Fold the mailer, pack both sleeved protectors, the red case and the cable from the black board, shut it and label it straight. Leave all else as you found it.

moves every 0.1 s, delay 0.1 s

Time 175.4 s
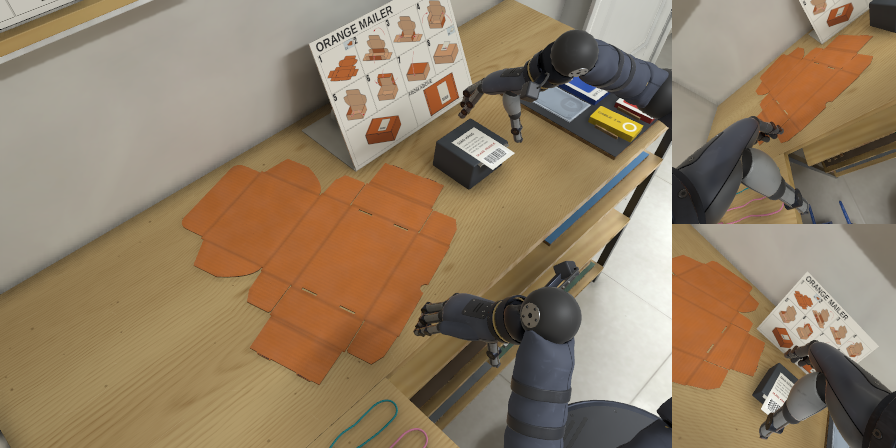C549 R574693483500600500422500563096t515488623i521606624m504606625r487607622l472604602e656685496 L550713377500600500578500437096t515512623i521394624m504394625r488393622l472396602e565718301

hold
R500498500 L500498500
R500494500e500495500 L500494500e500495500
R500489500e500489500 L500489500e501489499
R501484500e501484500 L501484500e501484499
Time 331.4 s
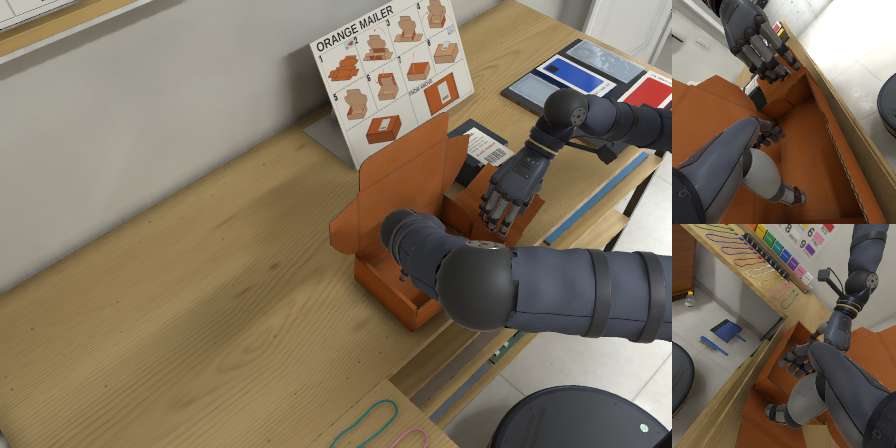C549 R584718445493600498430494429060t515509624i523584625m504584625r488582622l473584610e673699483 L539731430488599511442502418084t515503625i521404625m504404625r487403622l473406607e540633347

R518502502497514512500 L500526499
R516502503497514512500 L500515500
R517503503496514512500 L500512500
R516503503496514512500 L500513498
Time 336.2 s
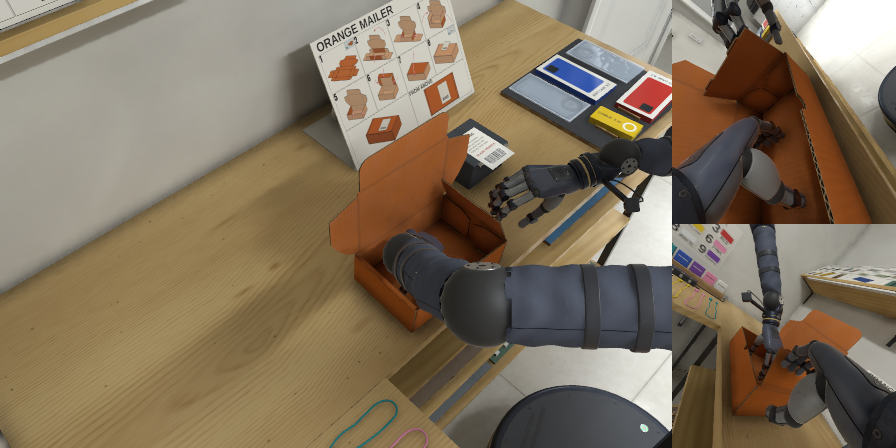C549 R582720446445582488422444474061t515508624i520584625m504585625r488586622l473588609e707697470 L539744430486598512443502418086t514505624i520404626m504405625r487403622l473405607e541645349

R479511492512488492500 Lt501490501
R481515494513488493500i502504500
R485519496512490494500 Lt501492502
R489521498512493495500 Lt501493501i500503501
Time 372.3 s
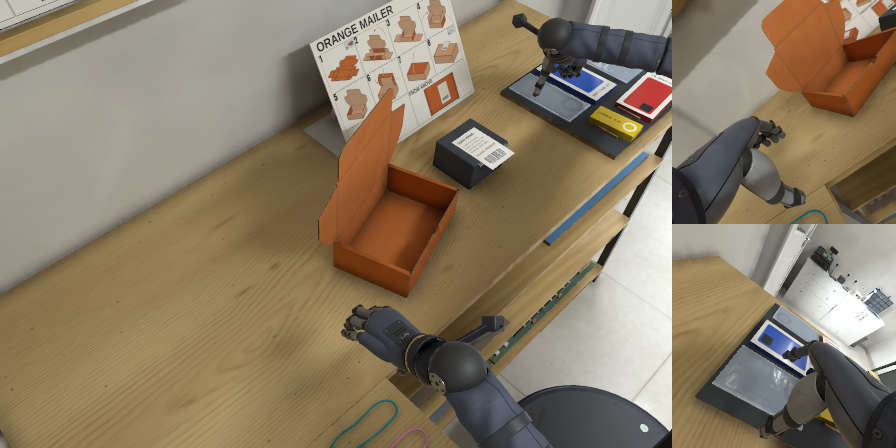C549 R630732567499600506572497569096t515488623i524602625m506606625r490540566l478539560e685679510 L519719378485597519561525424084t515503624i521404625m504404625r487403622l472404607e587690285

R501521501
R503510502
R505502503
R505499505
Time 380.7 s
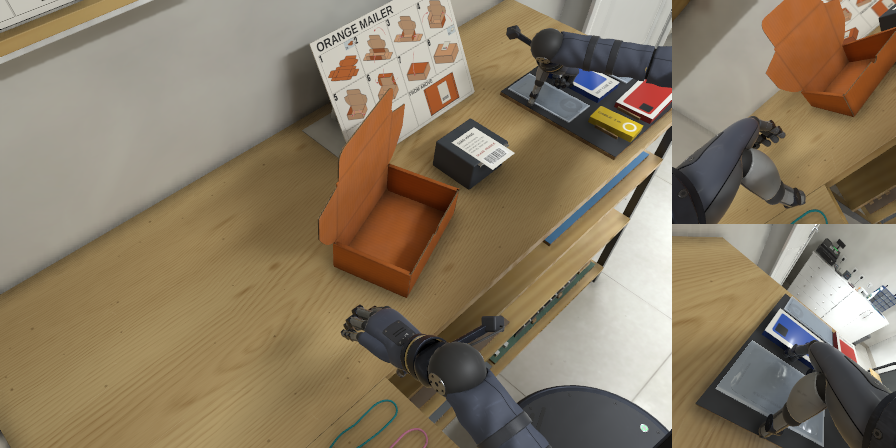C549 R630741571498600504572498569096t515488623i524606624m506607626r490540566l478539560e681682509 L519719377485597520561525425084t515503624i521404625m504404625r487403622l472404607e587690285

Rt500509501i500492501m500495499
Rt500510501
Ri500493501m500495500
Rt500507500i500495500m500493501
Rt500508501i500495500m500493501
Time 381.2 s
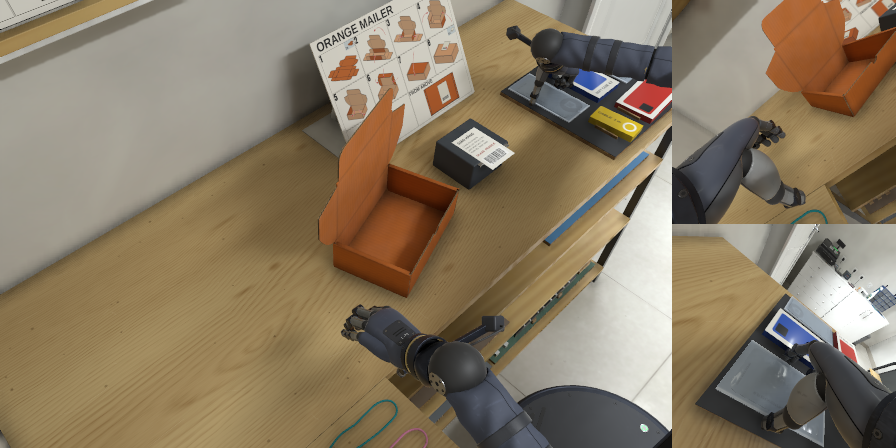C549 R630742571498600504572498569090t515496624i524598625m506604624r490540566l478539560e681682509 L519719378485597519561525424084t515503624i521404625m504404625r487403622l472404607e586690285

Rt500502501i499500500
Rm500494500
Rt500504500i500497500m500499500
Rt500509500i500494500m500497500r500501499l501500498
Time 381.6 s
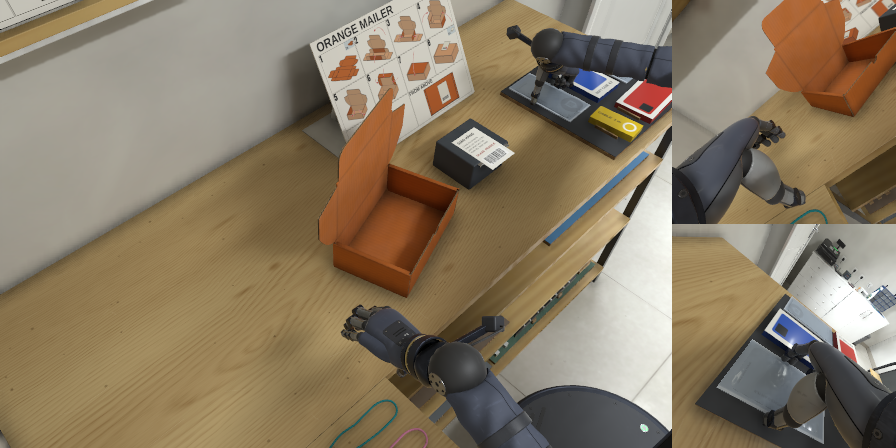C549 R630741571498600504572498569083t515499625i523596625m506598625r490540566l478539560e681682509 L519719377485597520561525424084t515503624i521404625m504404625r487403622l472404607e586690285

Rt500510501m500497501r500500497
Rt500510501i500496501l501500497
Ri500496501m500496501r500500497
Rr500500497l501500497
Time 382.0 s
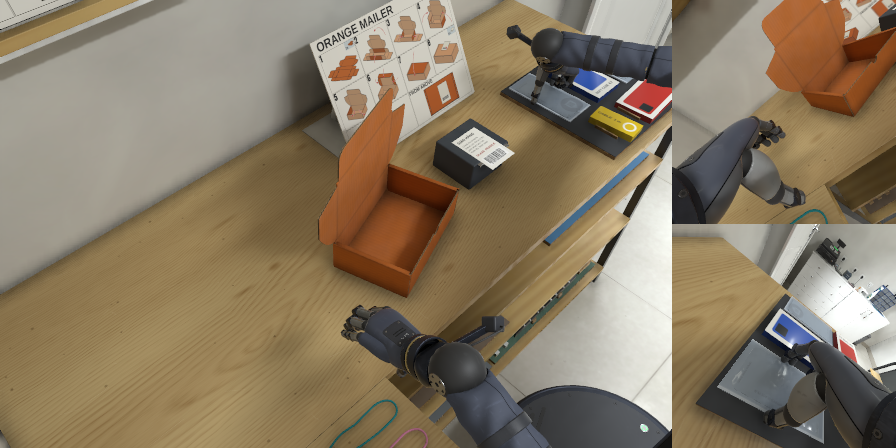C549 R630741571498600504572499569079t515502625i524593625m507598625r490540563l479539557e681682509 L519719377485597520561525425084t515503624i521404625m504404625r487403622l472404607e586690285

Rt500508500r500500497
hold
R499503500500499500500r500501498l500501498
R494503500500494500500
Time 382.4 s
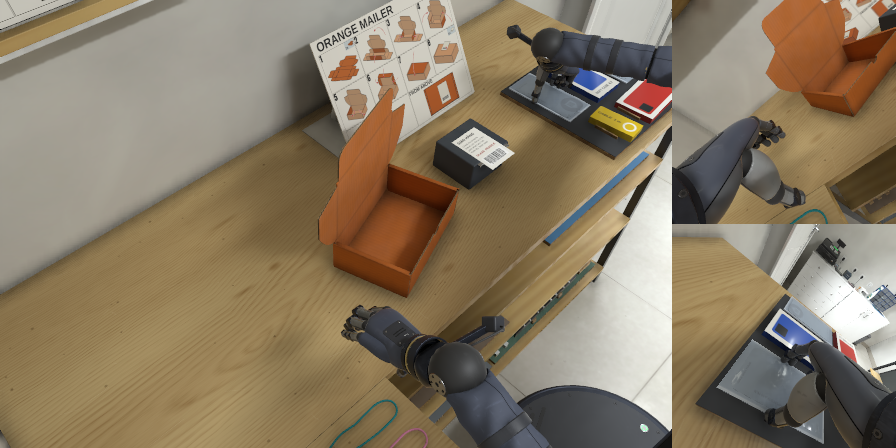C549 R630741571498600504572499569076t515505625i524593626m507597626r490540560l479539555e681682509 L519719377485597520561525425084t515503624i521404625m504404625r487403622l472404607e587690285

R488504500500489499500
R484504501500486500500t501505500i500497500m500496500r499501499l500501499
R482504501499485500500
R483504501499486500500
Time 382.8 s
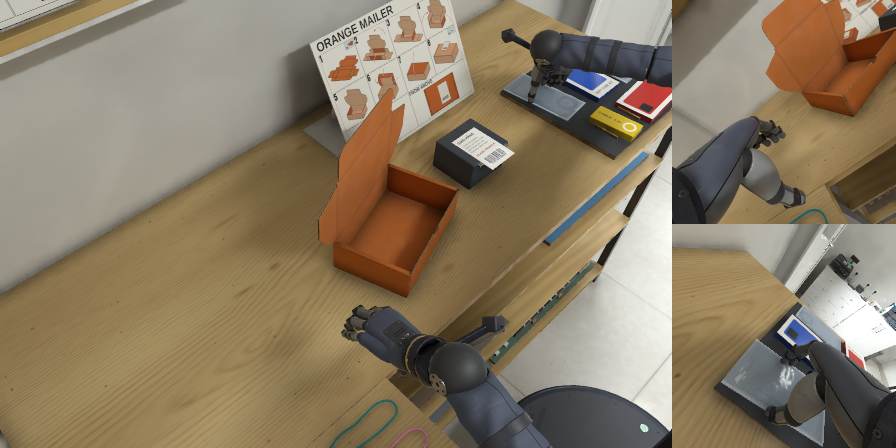C549 R625741571498600504561498580071t515508625i524590626m506598626r490541558l479541553e681682509 L519719377485597520561525424084t515503624i521404625m504404625r487403622l472404607e586690285

R485504500500487500500r500501499l500500499
R490504500500491500500
R496504500
hold
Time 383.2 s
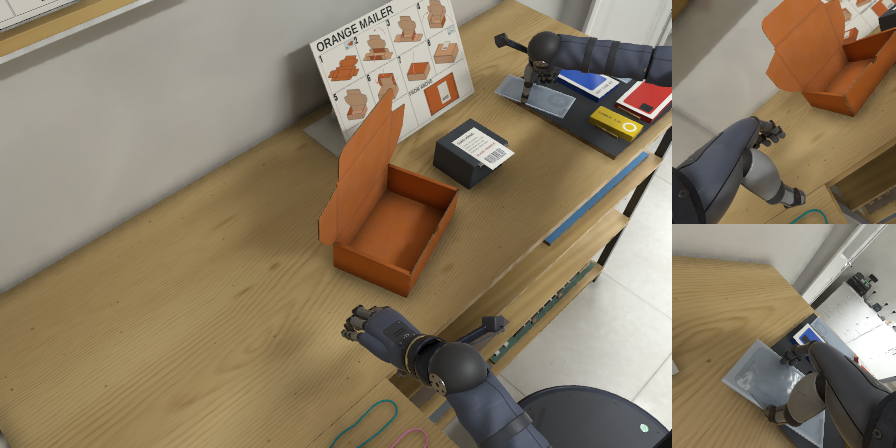C549 R620741571498600504548498588070t515509625i524589626m506597625r490542558l478541552e680682509 L519719377485597520561525425084t515503624i521404625m504404625r487403622l472404607e586690285

hold
R495504501499492500500t500502500l500500501
R490504502499483500500t500498500i500501500r500499504
R489504502500480500500t499494500i500503500m501495500l501498505
R489504502500480500500t499493500r500498505l500499503
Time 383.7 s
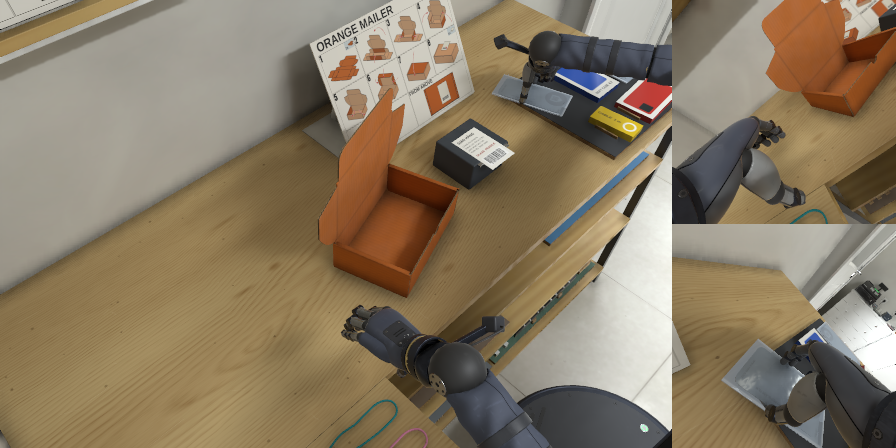C549 R618741572497600503537498593070t516508625i523589626m506597625r490542558l478541553e681681510 L519719377485597520561525425084t515503624i521404625m504404625r487403622l472404607e586690285

R488504502499480500500t499494500m501495500r500498504
R488504503499480500500t500496500i500501500l500500502e505492503
R488504503500481500500t500497500m500497500r500500502
R489504502500482500500t500503500m500498500r500501502l501499503
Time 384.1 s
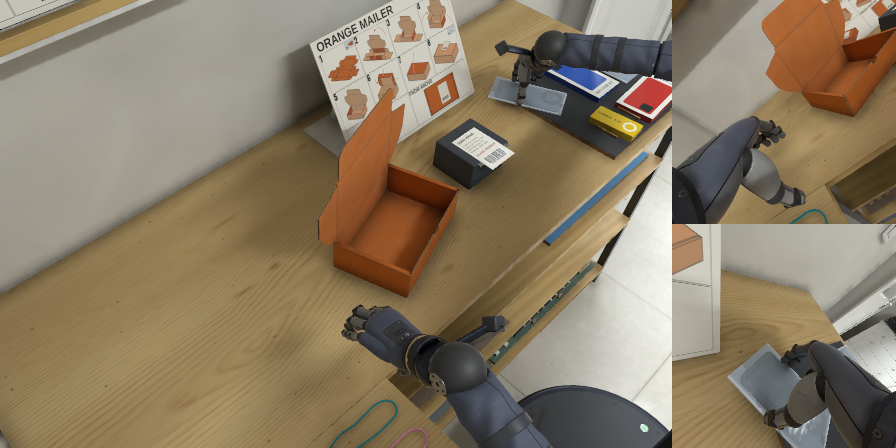C549 R613741573496600502509499600077t515501624i523592626m506593625r490539564l478540556e684678511 L519719377485597520561525425084t515503624i521404625m504404625r487403622l472404607e587690285

R493504501500488500500t501509501i500497500m500497500r500501499l501500500
Rr500500497l501501498
Rr500500497l501500497
Rr500500497l500500498
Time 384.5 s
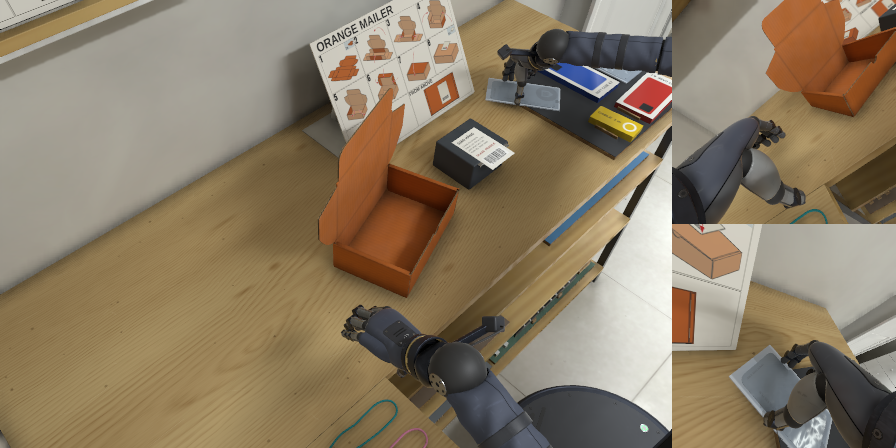C549 R610741574496600502492498600077t515500624i523591626m506593625r490540564l479540557e685677511 L519719377485597520561525425084t515503624i521404625m504404625r487403622l472404607e587690285

R500503500i500499500l500500498
R500501500t501503501i500503501m500500501r500500499l500501500
R499498500500501500500t500494500i500510500m500507500r500500502l500500502
R497497501500506500500t500487499i500511500m500512500l500500503
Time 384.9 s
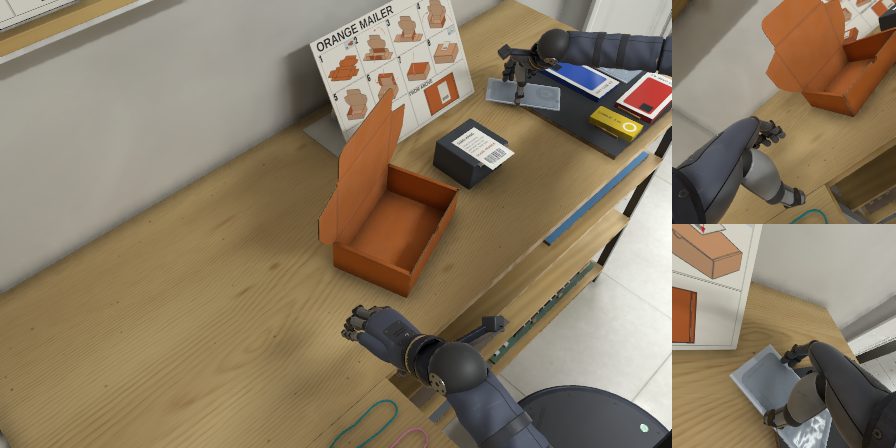C549 R610741574496600501492498600077t515501625i523593626m506594626r490540561l479540555e685677511 L519719377485597519561525425084t515503624i521404625m504404625r487403622l472404607e587690285

R495498502500511500500t501486498i500508499r500500502l500500503
R495499501500513500500i500506498r500500502l500500502
R495499501500514500500t500498499r500500502
R495500501500514500500m500501500
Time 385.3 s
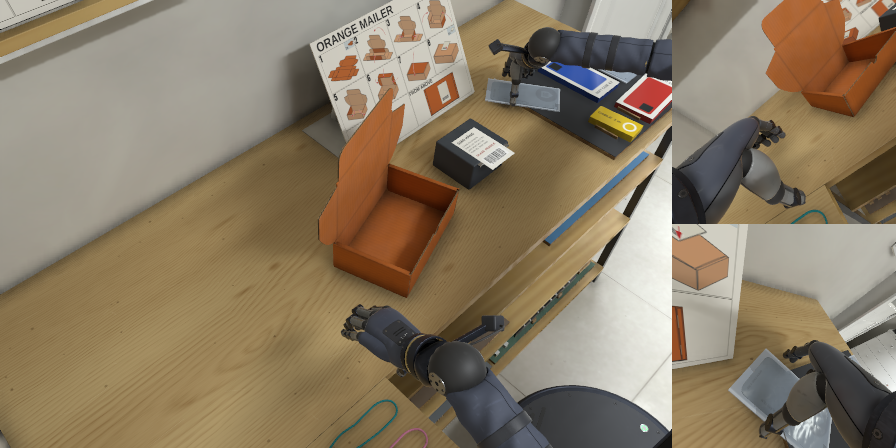C549 R609740574496600502508499600096t515488623i523603625m506606626r490540564l478540558e680679511 L519719378485597519561525424084t515503624i521404625m504404625r487403622l472404607e587690285

R495500501500513500500r500500501l500499501
R497502501500508500500
R499505500i501504499
R500507500
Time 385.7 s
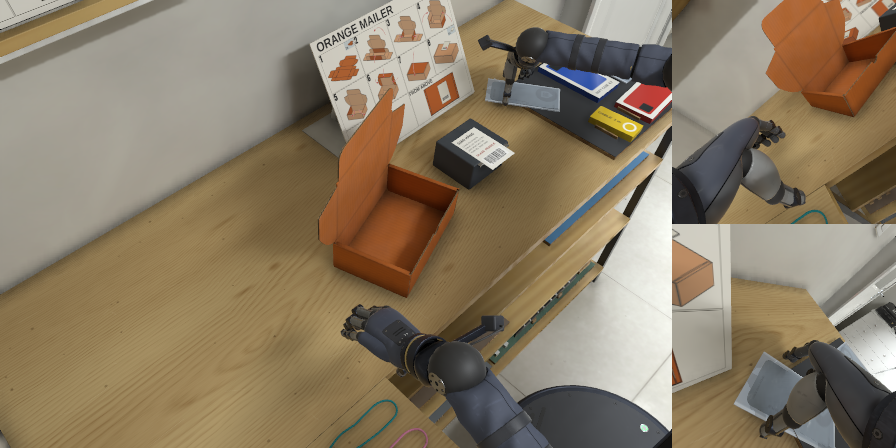C549 R607741575496600502523499597096t515488623i523602625m506606626r490540565l478539559e673682510 L519719378485597519561525424084t515503624i521404625m504404625r487403622l472404607e587690285

R500507500
R500504500
hold
hold
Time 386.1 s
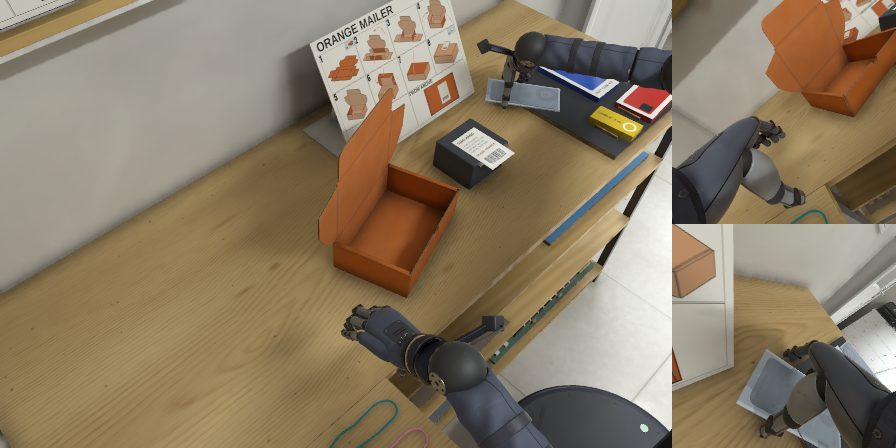C549 R607743575496600502523499597096t515488623i524605625m506606626r490540566l478539560e672683509 L519719378485597519561525424084t515503624i521404625m504404625r487403622l472404607e587690285

hold
R500500499t500511502i500494501m500495500
R500500498i500494501
Rt500509501i500496500
Rt500501501i500504499m500496500
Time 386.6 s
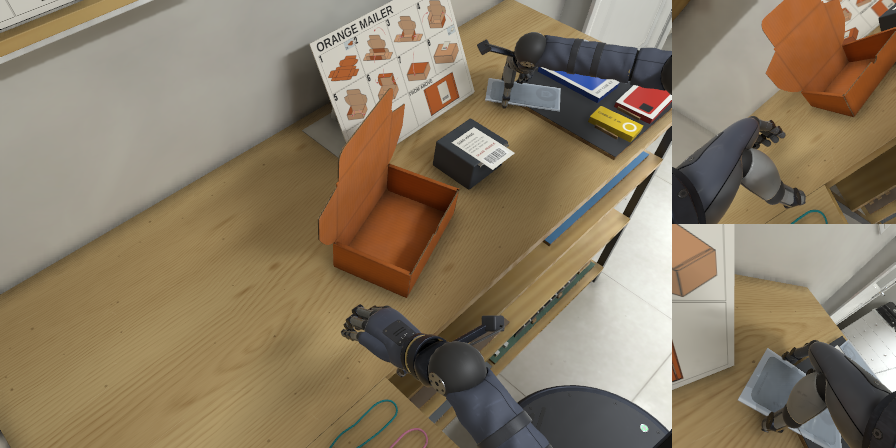C549 R607743574496600502523499597091t515495624i524599626m506602626r490540566l478539560e673683509 L519719378485597519561525424084t515503624i521404625m504404625r487403622l472404607e587690285

Rm500496500
Ri500504499m500496500
R500499500t500503501i500501500m500499500
R500493500t500512501i500496501m500496500r500501499l501501498
